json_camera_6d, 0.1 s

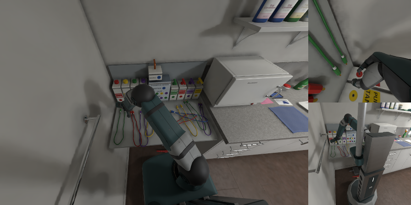R -289 19 961, 7 -5 100, -99 -12 6, 13, tips 15 27 124, 15 67 125, 6 43 74. Base. Head -10 49. Camera 1661, 0 -65 -76
{"arm": {"position": [-0.289, 0.019, 0.961], "rotation": [-0.118, 0.991, 0.061, -0.991, -0.122, 0.061], "gripper": 0.013, "thumb": [0.015, 0.027, 0.124], "index": [0.015, 0.067, 0.125], "middle": [0.006, 0.043, 0.074]}, "base": [0.000, 0.000, 0.000], "head": [-0.169, 0.861]}

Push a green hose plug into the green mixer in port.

{"arm": {"position": [-0.288, 0.023, 0.961], "rotation": [-0.119, 0.991, 0.062, -0.990, -0.123, 0.063], "gripper": 0.013, "thumb": [0.015, 0.027, 0.124], "index": [0.015, 0.067, 0.125], "middle": [0.006, 0.043, 0.073]}, "base": [0.000, 0.000, 0.000], "head": [-0.171, 0.861]}
